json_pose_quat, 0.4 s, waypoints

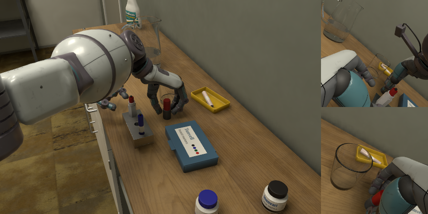R 867 165 38, 0 0 -100, 100 9 0, 27, tips 21 35 153, 34 82 154, 9 82 154. L 713 170 79, 78 -50 -38, -54 -84 0, 27, tips 22 -25 153, 22 -91 154, 9 -54 93. Base. Camera 797 -548 556, 6 81 -58, 100 -9 -2
{"right": {"position": [0.867, 0.165, 0.038], "rotation": [0.002, -0.673, -0.740, 0.001], "gripper": 0.027, "thumb": [0.021, 0.035, 0.153], "index": [0.034, 0.082, 0.154], "middle": [0.009, 0.082, 0.154]}, "left": {"position": [0.713, 0.170, 0.079], "rotation": [0.158, 0.797, -0.231, 0.535], "gripper": 0.027, "thumb": [0.022, -0.025, 0.153], "index": [0.022, -0.091, 0.154], "middle": [0.009, -0.054, 0.093]}, "base": [0.000, 0.000, 0.000]}

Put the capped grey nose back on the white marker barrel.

{"right": {"position": [0.867, 0.166, 0.037], "gripper": 0.015, "thumb": [0.022, 0.039, 0.153], "index": [0.034, 0.074, 0.155], "middle": [0.009, 0.078, 0.154]}, "left": {"position": [0.712, 0.170, 0.078], "thumb": [0.021, -0.025, 0.153]}}
